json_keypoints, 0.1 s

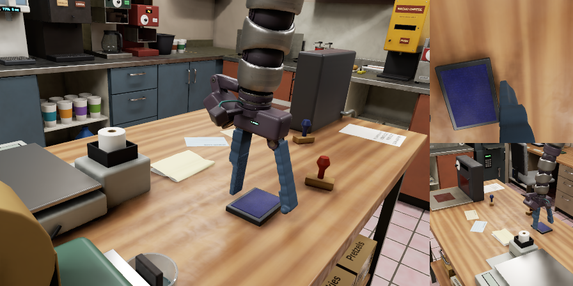R 439 -277 28, 7 -2 -100, 96 -25 8, 104. Camera 267 313 361, 34 -87 -36, -92 -39 7
{"arm": {"points": [430.4, -275.0, 147.5, 379.3, -261.5, 23.1, 499.3, -292.9, 32.6]}}

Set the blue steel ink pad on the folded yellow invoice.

{"arm": {"points": [428.8, -274.4, 135.9, 386.0, -263.4, 11.8, 490.3, -291.6, 20.8]}}
